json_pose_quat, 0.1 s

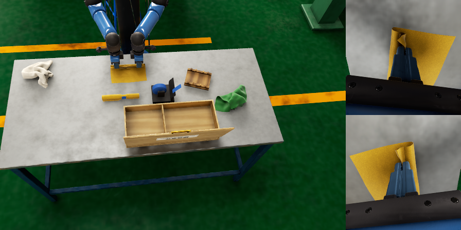R 417 -120 895, 0 0 -100, -100 7 0, 2. L 426 11 894, 0 0 -100, 100 -7 0, 2. Base. Camera 1534 -88 2312, -46 15 -88, 18 98 8
{"right": {"position": [0.417, -0.120, 0.895], "rotation": [0.002, -0.683, 0.731, 0.000], "gripper": 0.002}, "left": {"position": [0.426, 0.011, 0.894], "rotation": [0.000, -0.732, -0.681, -0.002], "gripper": 0.002}, "base": [0.000, 0.000, 0.000]}

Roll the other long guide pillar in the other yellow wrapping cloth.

{"right": {"position": [0.423, -0.122, 0.894], "gripper": 0.000}, "left": {"position": [0.432, 0.011, 0.893], "gripper": 0.000}}
